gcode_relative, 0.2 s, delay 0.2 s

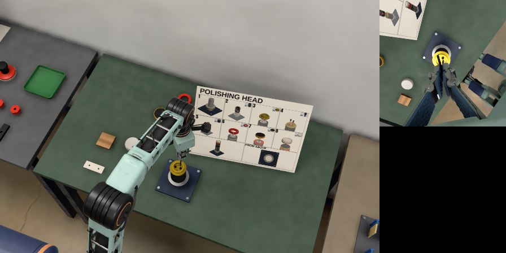R 466 -133 247, -1 0 -100, -82 -57 1, 3. Base. Camera -153 -289 1614, 47 10 -88, 20 -98 0

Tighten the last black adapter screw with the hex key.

G91 G1 X0.1 Y0.0 Z-2.8 A0.0 B0.0 C0.0 S0.0
